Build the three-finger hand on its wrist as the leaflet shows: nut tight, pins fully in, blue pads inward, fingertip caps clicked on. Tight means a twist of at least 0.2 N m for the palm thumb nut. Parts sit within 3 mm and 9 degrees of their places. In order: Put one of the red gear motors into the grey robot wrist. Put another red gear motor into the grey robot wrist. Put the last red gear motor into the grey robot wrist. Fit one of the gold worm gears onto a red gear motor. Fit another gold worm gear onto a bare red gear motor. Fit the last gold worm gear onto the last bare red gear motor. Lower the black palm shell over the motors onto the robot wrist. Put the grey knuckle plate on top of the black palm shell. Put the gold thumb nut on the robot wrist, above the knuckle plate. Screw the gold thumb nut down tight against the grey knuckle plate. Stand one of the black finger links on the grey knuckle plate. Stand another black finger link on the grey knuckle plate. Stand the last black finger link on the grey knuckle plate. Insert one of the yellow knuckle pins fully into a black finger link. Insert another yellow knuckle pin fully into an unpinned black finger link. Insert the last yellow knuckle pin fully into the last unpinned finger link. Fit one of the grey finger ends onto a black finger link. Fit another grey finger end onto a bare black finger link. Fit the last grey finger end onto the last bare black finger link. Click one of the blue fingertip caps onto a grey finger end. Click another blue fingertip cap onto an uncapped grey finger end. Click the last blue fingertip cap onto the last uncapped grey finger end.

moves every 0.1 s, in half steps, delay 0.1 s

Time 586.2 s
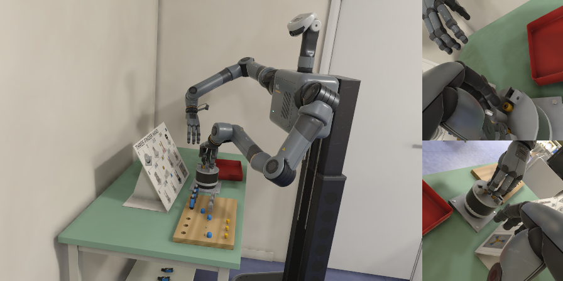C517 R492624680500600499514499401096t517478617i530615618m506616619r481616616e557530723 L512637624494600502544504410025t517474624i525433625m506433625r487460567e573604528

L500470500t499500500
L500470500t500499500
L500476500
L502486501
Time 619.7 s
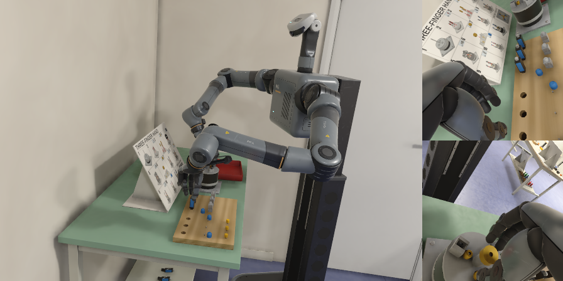C517 R511632625499600499572500431034t516521624i526572624m506572625r487540567e533544707 L497625513500600500544500410024t517473624i525433625m506433625r487460567e593578486

R501498498t501504499i500498500m500498499 L503498497
R501500498t501510498i500495499m500495499r500500497
Rt500501500i500501500m500499500r500501500
Rt500497501i500501501m500502501r500500501
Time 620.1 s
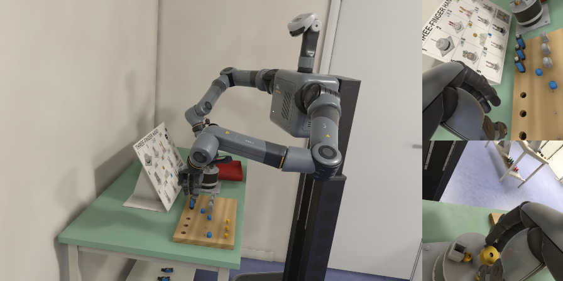C517 R511632625499600499568500426024t517528622i526569624m506568623r487540565e533544708 L497624513500600500543500410024t517473624i525433625m506433625r487460567e593578486

Rt499497501i500500501m500499501
Rt500502500i500496500m500496500
Rt500504500i499494500m500495500
Rt500504500i500495500m500495500
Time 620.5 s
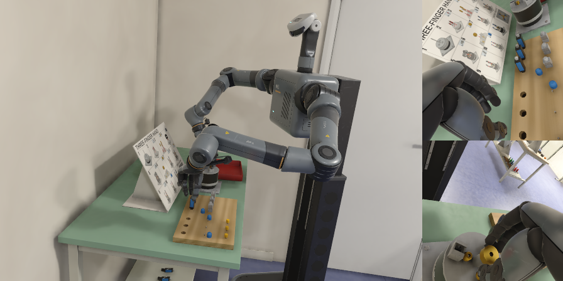C517 R511632625499600499568500426025t517526623i525568625m506567624r487540567e533544708 L497624513500600500543500410024t517473624i525433625m506433625r487460567e593578486

Rt500503500i500499500m500495500
R500500500t500503501i500501500m500501500
Rt500505499i500495499m500498499r500500499
Rt501516495i499488497m500492496r500500497
R500500500500502500500t502521492i499486496m500488495
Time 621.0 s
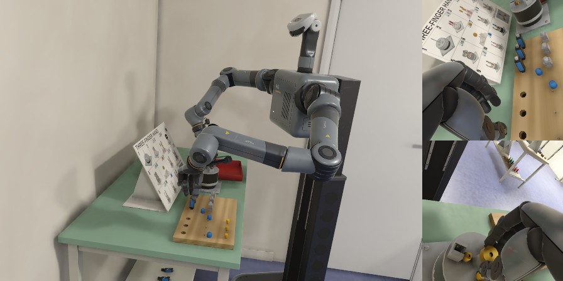C517 R511632625499600499568500426018t517530623i525566625m506564624r487540566e533544708 L497624513500600500543500410024t517473624i525433625m506433625r487460567e593578486

R500500500500518500500r500500497
R500500500500538500500t503522492i499486496m500489496r500500497
R502500501499546502500i499485496m500489496r500500497
R502498501499544502500t504523492r500500497e524480520
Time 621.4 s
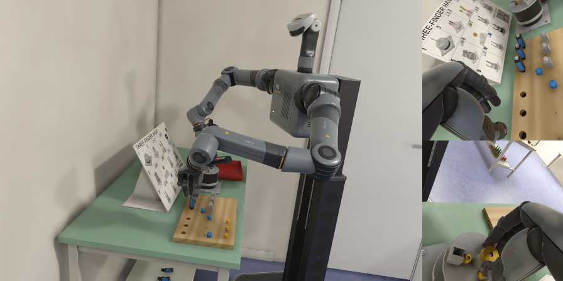C517 R511632625499600499550500413017t515530623i525564625m506563624r487540562e537543711 L497624513500600500543500410024t517473624i525433625m506433625r487460567e593578486

R500498500500528500500t505525491i499485495m500488495r500500497
Rt507528489i499484494m500486494 L500500500
Rt507531487i499483494m500485493r500501498
Rr500501498
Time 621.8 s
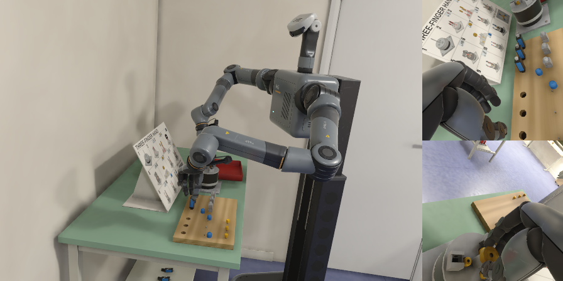C517 R511632625499600500539500408016t515530623i525564625m506562624r487540559e538541713 L497624513500600500543500410024t517473624i525433625m506433625r487460567e593578486

Rt507531487
R500500500
R500500500500504500500r500501499
R500500500500520500500
R500500500502538501500
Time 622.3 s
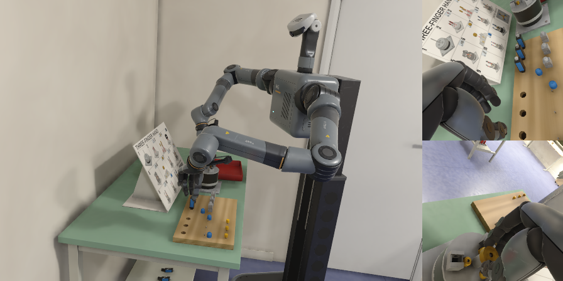C517 R511632625499600499536500407016t515530623i525564625m506562624r487542557e539540713 L497624513500600500543500410024t517473624i525433625m506433625r487460567e593578486

R502500501502546501500
R502500501499544502500
R500500500497528501500
Rt508531487m500486494r500501500
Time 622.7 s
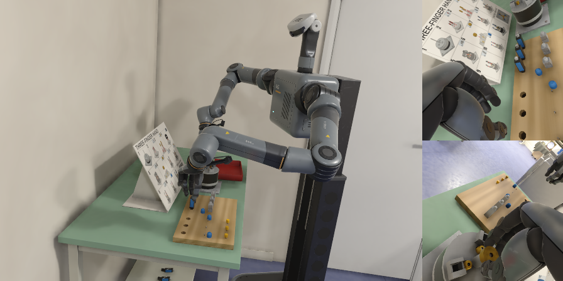C517 R511632625498600500507500400016t515530623i525564625m506562624r487542557e544539717 L497624513500600500543500410024t517473624i525433625m506433625r487460567e593578486

R500500500
hold
hold
R500500500502520501500
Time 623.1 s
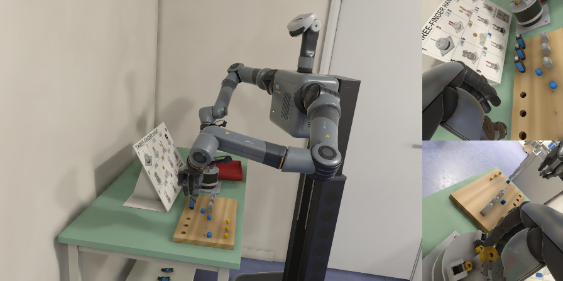C517 R511632625498600499505499400016t515530623i525564625m506562624r486543556e544539717 L497624513500600500543500410024t517473624i525433625m506433625r487460567e593578486

R500500500502540501500
R502500501500548500500t509532487
R503500499498544499500
R501500498498528499500
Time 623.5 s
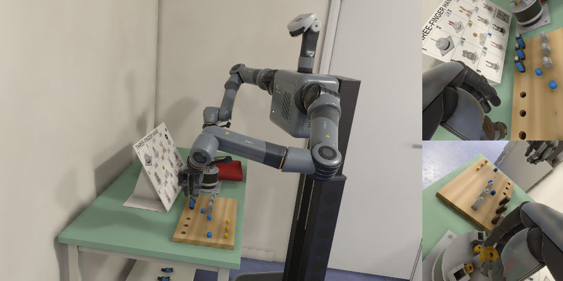C517 R511632625498600500479500402016t515530623i525564625m506562624r486543556e549542720 L497624513500600500543500410024t517473624i525433625m506433625r487460567e593578486

hold
hold
hold
R501500498500522500500
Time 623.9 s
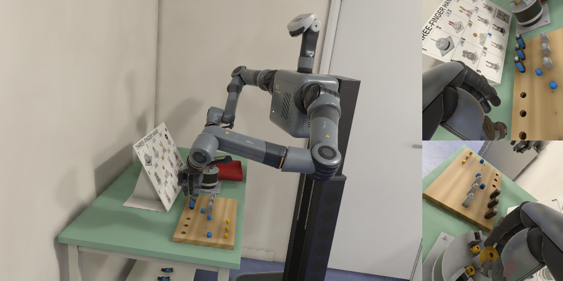C517 R511632625499600500471499404016t515530623i525563625m506562624r486543556e550543720 L497624513500600500543500410024t517473624i525433625m506433625r487460567e593578486

R501500498500540500500
R503500499500548500500
R503500499500546500500
R501498498500530500500t511532486
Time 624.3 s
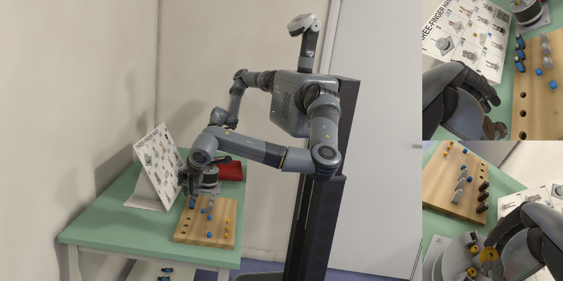C517 R511632625499600500447500415016t514530623i525563625m506562624r486543556e555549722 L497624513500600500543500410024t517473624i525433625m506433625r487460567e593578486

hold
hold
Rt510525491i499487495m500489495
Rt503509498i500496499m500496499
Rt500499500i500501500m500501500
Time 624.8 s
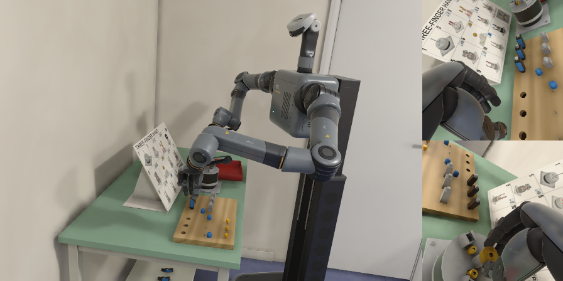C517 R511632625499600500440499420017t514529623i525563625m506563625r486543556e556550722 L497624513500600500543500410024t517473624i525433625m506433625r487460567e593578486

R501500498t500499500m500501500
Rt501499500i500502500m500502500
R500500500500498500500t501499500i500503500m500502500
R500500500500476500500t502496500i501506500m500506500r500499502
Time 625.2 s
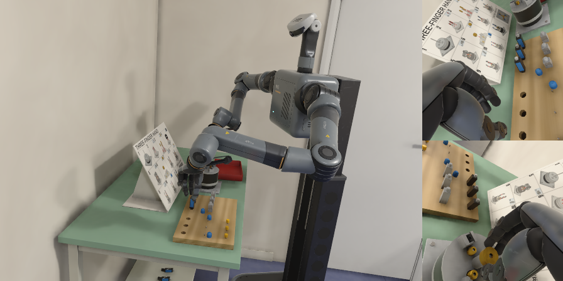C517 R512632625499600500440499420023t513526623i525566625m506565625r486543556e555550722 L497624513500600500543500410024t517473624i525433625m506433625r487460567e593578486

R500500500500454500500t503492500i501508500m500508500r500499505
R499500502500442500500t503494500r500499505
R497500501500440500500t502497500i500503500r500499505
R497500503502442501500t501500500r500499505
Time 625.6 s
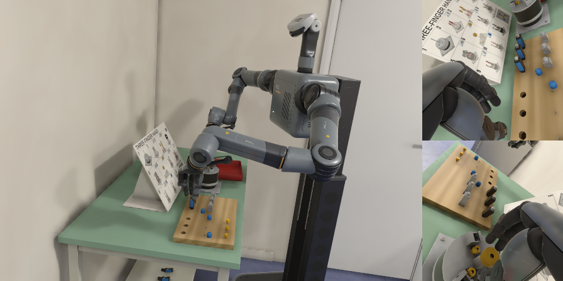C517 R511632625498600500475499403037t516520623i526573625m506573625r487542562e549542720 L497624513500600500544500410024t517473624i525433625m506433625r487460567e593578486

R499500502503440499500r500499504
R499500502501438498500r500499503
R501498498501436498500
R501498498501430498500e459508468
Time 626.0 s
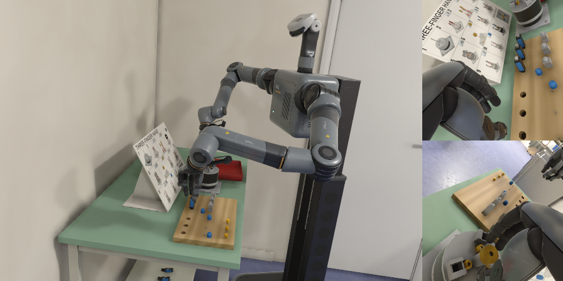C517 R511632625498600500520500402036t517520623i526573625m506573625r487540566e541538714 L497624513500600500543500410024t517473624i525433625m506433625r487460567e593578486

R500498500501414498500
R500498500501410498500
R501500498501422498500
R500500500501446498500e467512465
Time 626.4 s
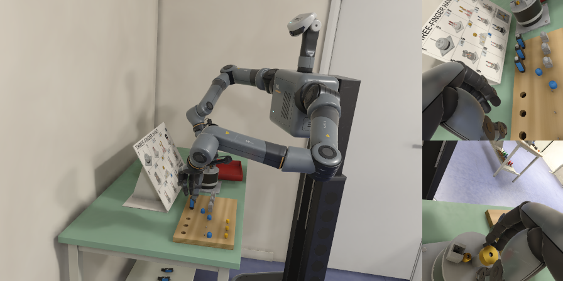C517 R511632625498600499572500431036t517520623i526573625m506573625r487540566e531542706 L497624513500600500543500410024t517473624i525433625m506433625r487460567e593578486

R500500500501474498500
hold
hold
hold
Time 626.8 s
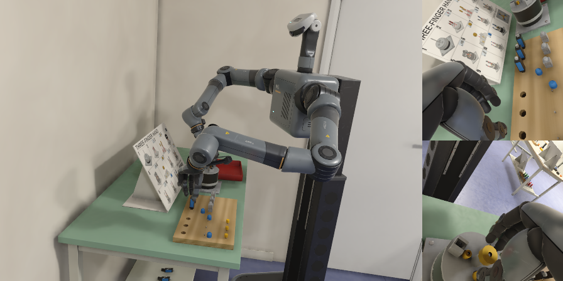C517 R511632625499600499580500439036t517520623i526573625m506573625r487540566e529543704 L497624513500600500543500410024t517473624i525433625m506433625r487460567e593578486

hold
hold
R501500503500524500500t500501500i500499500m500499500
R500500504500544500500t501506499i500497499m500497499r500500499
R500500504500534500500t500502500i500498500m500498500r500500501
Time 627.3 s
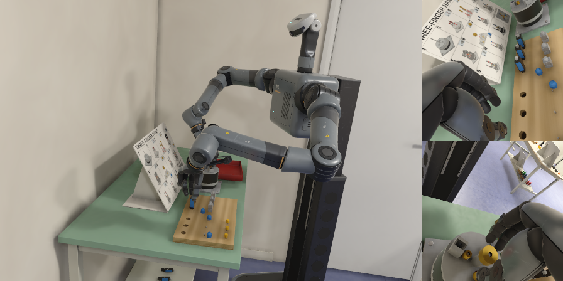C517 R511632625499600499572500430035t517521623i526573625m506572625r487540566e532542707 L497625513500600500544500410024t517473624i525433625m506433625r487460567e593578486

Rt500504500i500498500m500498500r500501500
Rt500508499i500495500m500496499r500500498
Rt500499500i500501500m500501500r500500501
Ri500501500r500500501
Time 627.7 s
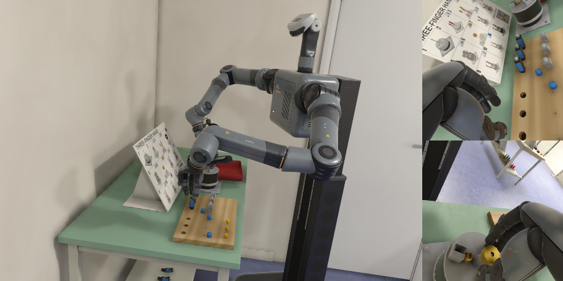C517 R511632625499600499565500424025t517527623i525568624m506569624r487540565e533541708 L497624513500600500543500410024t517473624i525433625m506433625r487460567e593578486

Rm500502501r500500501
Rt500503500i500495500m500495500
Rm500495500
Rt500504500m500495500
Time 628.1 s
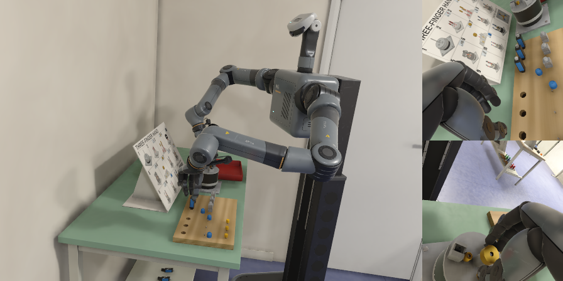C517 R511632625499600499565500424027t517525623i525568625m506568625r487540567e533541708 L497624513500600500543500410024t517473624i525433625m506433625r487460567e593578486

Rt500503501i500498500m500499500
Ri500501500
Rt500503500i500501500m500501500
Rt500506500
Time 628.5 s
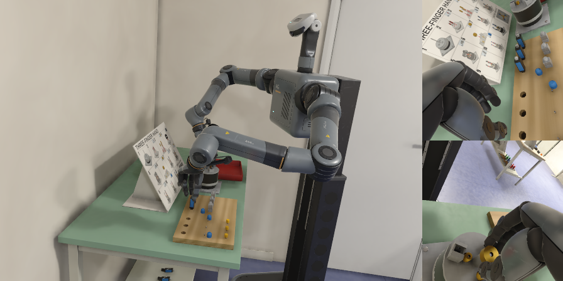C517 R511632625499600499565500424022t517528624i525567625m506567625r487540567e533541708 L497624513500600500543500410024t517473624i525433625m506433625r487460567e593578486

Rt500501500i500499500m500499500
Rt501512496i499493498m500493497r500500499
Rt502523491i499487496m500487495r500500497
Rt504532486i499483495m500483493
Ri499484495r500500497
R503498499500510500500r500500497
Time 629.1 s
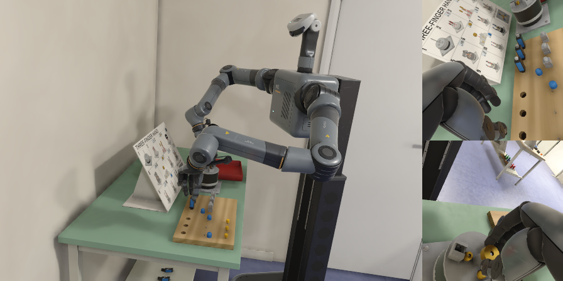C517 R511632625499600499565500424016t517532623i525565624m506565624r487540564e533541708 L497624513500600500543500410024t517473624i525433625m506433625r487460567e593578486

R503498499502530501500r500500497
R503498499500542500500r500500497
R503498499500546500500
R501498498499536502500r500501497
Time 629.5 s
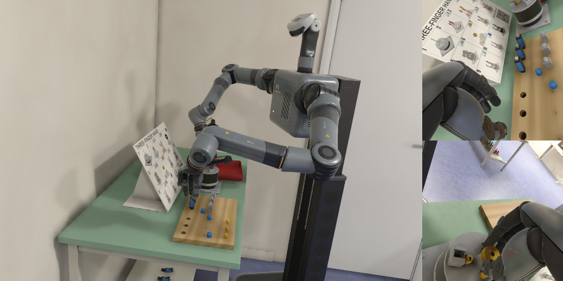C517 R512632626499600500542500409016t513532623i525564624m506565624r487540560e537539712 L497624513500600500543500410024t517473624i525433625m506433625r487460567e593578486

R499498497499518502500
Rt511531486r500501498
R497498497500502500500
Rt512531486r500501499
hold
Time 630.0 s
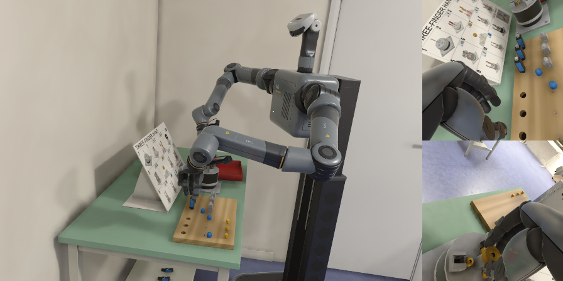C517 R512632625499600500535500406016t511532623i525563624m506565624r487542557e538539713 L497624513500600500543500410024t517473624i525433625m506433625r487460567e593578486

hold
R496498499500520500500t513532486
R498500499502540501500e515482510
R498500499501548503500
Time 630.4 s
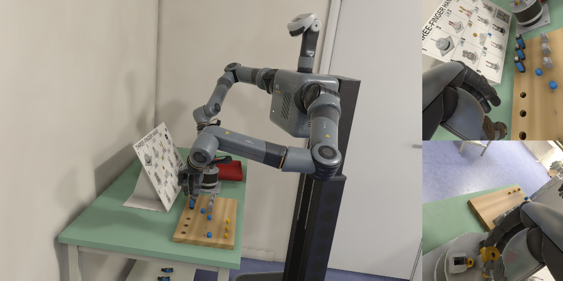C517 R512633625499600500522500402016t514532623i525563624m506565624r486542557e540537714 L497624513500600500543500410024t517473624i525433625m506433625r487460567e593578486

R496498499499546502500
R496498499498530499500
hold
R501500498500504500500
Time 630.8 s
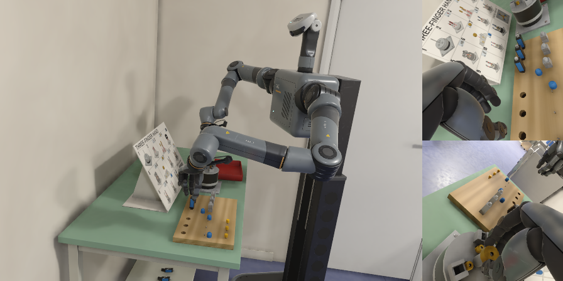C517 R511632625499600500501500400016t515531623i525565624m506564624r486542557e543536716 L497624513500600500544500410024t517473624i525433625m506433625r487460567e593578486

hold
Rt511532486m500487494
hold
Rt509525491i499488497m500490496
R503498499t503509498i500496499m500497499
Rt499500500i500501500m500501500
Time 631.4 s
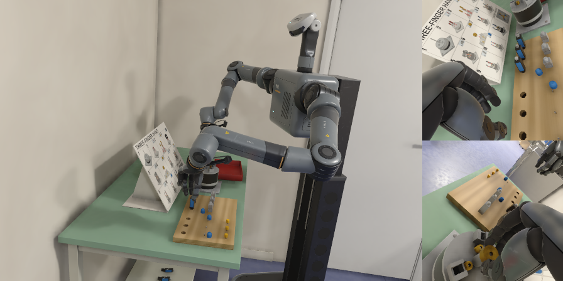C517 R511632625499600500501500400018t515530624i525565625m506564624r486542557e543536716 L497624513500600500543500410024t517473624i525433625m506433625r487460567e593578486

Rt500499500i500501500m500501500
Rt500499500i500502500m500502500
R502498501t501499500i500502500m500502500
Rt501494499i501506500m500506500r500499501
R502492501t502491499i501507500m500508500r500499505
